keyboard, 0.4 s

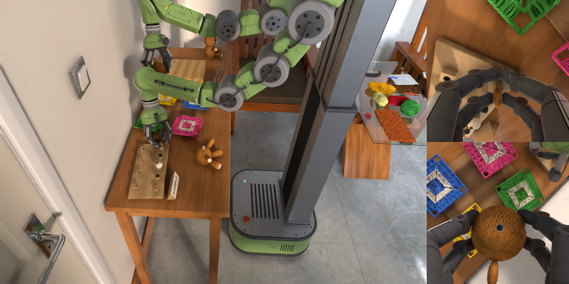R -215 660 1095, 7 95 -30, -71 -17 -68, 43, tips 19 -29 145, 18 30 145, -18 31 145, -18 -30 145. L -197 826 848, 12 96 -24, 89 0 46, 0, tips 18 7 144, 18 -6 144, -18 -11 146, -18 11 146. Base. Camera 1643, 1 70 72, 100 -2 0

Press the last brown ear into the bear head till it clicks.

R> x15 L> r10 z7 thumb 0 8 4 index 0 -11 6 middle 0 -11 6 ring 0 11 6
